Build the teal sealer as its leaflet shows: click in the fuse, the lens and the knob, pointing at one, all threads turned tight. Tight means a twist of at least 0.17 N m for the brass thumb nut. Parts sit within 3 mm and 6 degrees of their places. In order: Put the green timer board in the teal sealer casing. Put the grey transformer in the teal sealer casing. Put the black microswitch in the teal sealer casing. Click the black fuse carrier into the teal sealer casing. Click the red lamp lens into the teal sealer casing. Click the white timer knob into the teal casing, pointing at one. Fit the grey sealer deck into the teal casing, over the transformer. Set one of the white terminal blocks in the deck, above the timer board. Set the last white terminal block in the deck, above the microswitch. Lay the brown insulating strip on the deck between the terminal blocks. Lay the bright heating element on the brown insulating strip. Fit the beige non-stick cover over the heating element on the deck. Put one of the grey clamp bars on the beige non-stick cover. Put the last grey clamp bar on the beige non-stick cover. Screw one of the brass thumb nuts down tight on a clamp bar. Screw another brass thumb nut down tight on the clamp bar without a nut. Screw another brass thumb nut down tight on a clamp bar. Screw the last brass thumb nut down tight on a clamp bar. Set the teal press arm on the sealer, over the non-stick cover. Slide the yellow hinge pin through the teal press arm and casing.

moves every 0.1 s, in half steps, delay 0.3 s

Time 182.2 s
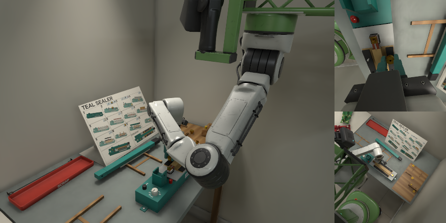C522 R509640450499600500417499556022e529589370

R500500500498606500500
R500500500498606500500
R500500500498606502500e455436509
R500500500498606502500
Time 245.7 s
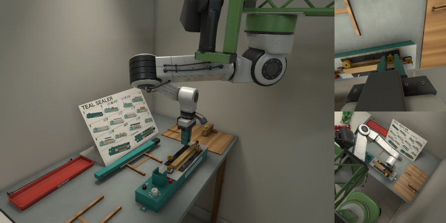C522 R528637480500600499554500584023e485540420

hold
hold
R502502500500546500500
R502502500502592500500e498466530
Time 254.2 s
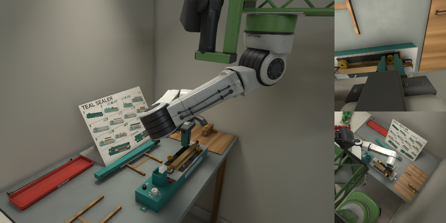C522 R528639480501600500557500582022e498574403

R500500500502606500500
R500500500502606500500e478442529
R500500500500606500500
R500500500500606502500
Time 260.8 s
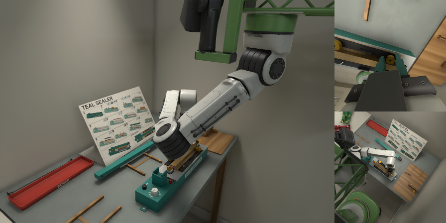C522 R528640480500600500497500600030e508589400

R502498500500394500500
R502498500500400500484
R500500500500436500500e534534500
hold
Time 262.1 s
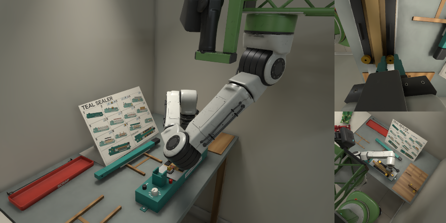C522 R528640480500600500408500540022e517598399

R500500500500606500500
R500498500500606500500e453436515
R500498500500606500500
R500500500500606502500
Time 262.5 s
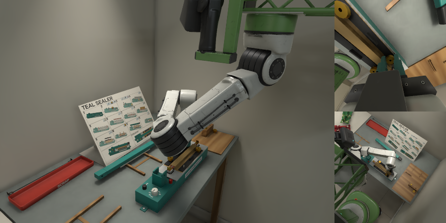C522 R528640480501600500461500592022e506586400

R500498500502606500500e465438522
R500498500502606500500
R500498500500606500500
R500498500500606500500e476444531
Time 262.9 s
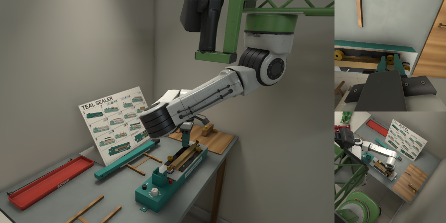C522 R528640480500600500537500593022e497574403

R500498500500606500500
R500498500500606500500
R500498500502606500500e482444529
R500498500502598500500
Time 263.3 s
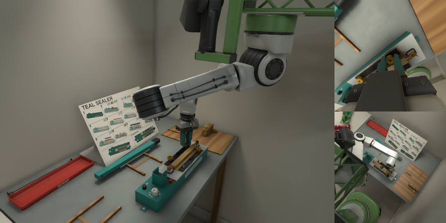C522 R528640480501600500592500540022e491561408

R500498500500562500500
hold
hold
R500498500500500500500
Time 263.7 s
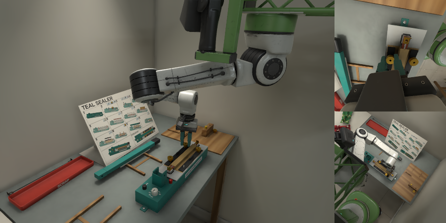C522 R528640480501600500595499469022e487550415

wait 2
R500498500500544500500
R500498500500586500500e492458532
R500498500500604500500
R500498500500606500500
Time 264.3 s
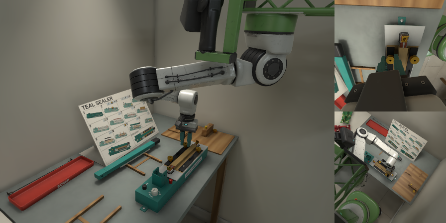C522 R528640480501600500593499462022e487549415

R500498500502606500500e498454538
R500498500502606500500
R500498500502606500500
R500498500502606500500
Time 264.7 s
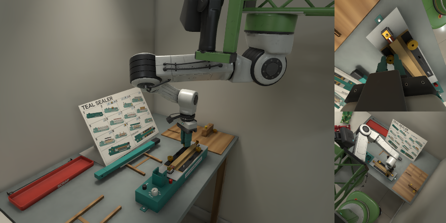C522 R528640480501600500541499409022e485540422

R500498500502606500500e506460542
R500498500502606500500e504472528
R500498500502604500500e503490512
R500498500502604500500e500504496
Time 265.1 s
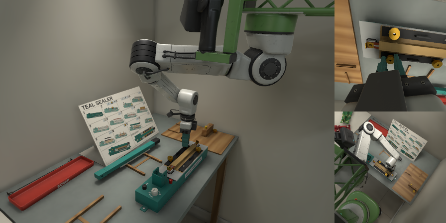C522 R528640480501600500465500406022e485531430

R500498500502606500500e502496504
R500498500502606500500
R500498500500606500500
R500498500500598500510
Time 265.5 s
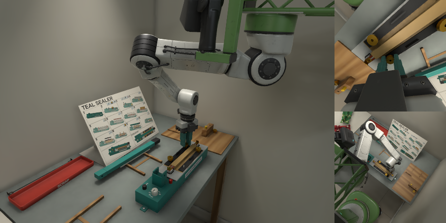C522 R528640480500600500410500457022e485528433

R500498500500562500508
R500498500500524500500
hold
hold
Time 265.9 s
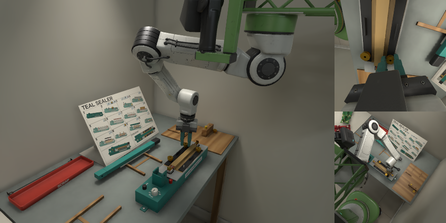C522 R528640480500600500404500527022e486522439

hold
hold
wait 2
R500500500500456500500
R500500500500414500500
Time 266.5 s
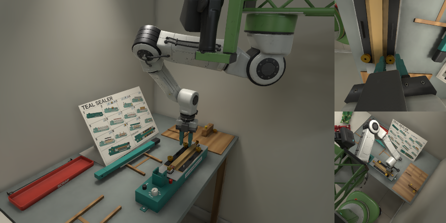C522 R528640480500600500405500532030e487521440

R500500500500394500500
R502500500500394500500e494534466
R502500500500394500500
R500500500500394502500
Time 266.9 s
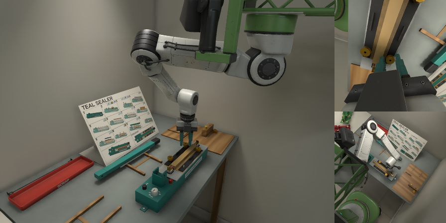C522 R528640480500600500400500492030e486524436

R500500498498392500500
R500498500500394500500
R500500500500394500500e502540466
R500500500500394500500
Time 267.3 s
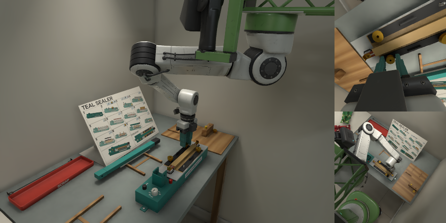C522 R528640480500600500435500424030e485533428

R500500500500394500500
R500498500500394500500
R502500500498392500500
R500500500498392500500
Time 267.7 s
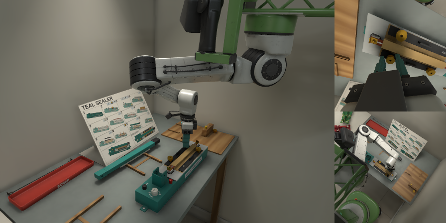C522 R528640480501600500508500400030e485542420

R500500500500394502500e515548475
R500500500500402502500
R502500500500438500500
R500500500500476500500
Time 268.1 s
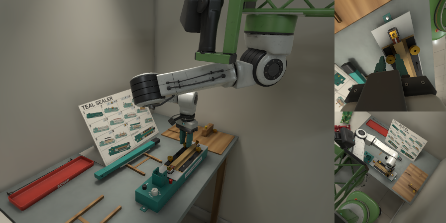C522 R528640480501600500576499435030e488553413

hold
hold
R502500500500458500500
R502500500500414500500e517542479
